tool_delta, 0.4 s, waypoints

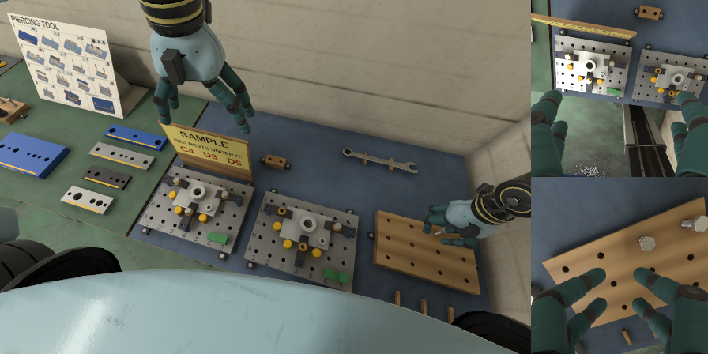R 446 549 151, 0 100 0, 79 0 -61, 27, tips 18 -21 131, 19 22 131, -19 22 131, -19 -22 131. L -95 257 262, 0 100 0, 99 0 -15, 112, tips 19 66 131, 19 -66 131, -19 -66 131, -19 66 131. Base. Camera 653, 0 87 49, 100 0 0

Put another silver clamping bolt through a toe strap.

R526541518500501458501i500500500m500499500r500500500 L500501500 B500500500
